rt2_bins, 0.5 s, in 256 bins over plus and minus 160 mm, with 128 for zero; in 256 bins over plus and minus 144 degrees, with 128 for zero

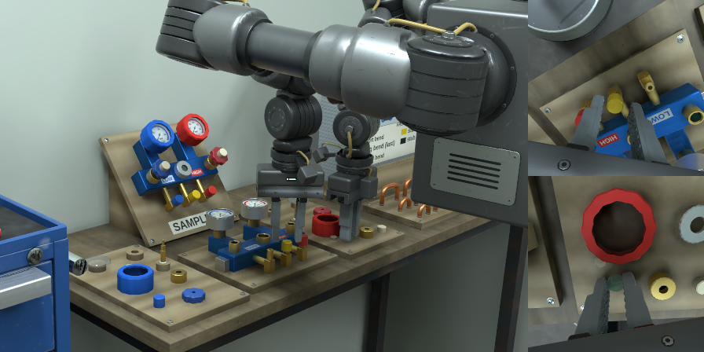R 391 -146 19, 0 0 -100, 1 -100 0, 17. L 417 32 60, 0 0 -100, 78 63 0, 28. Base. Camera -340 1237 595, 53 -79 -29, -82 -57 4

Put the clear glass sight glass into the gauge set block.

0 143 160 155 128 128 101 228 144 194 149 128 128 126 191 128 128 128
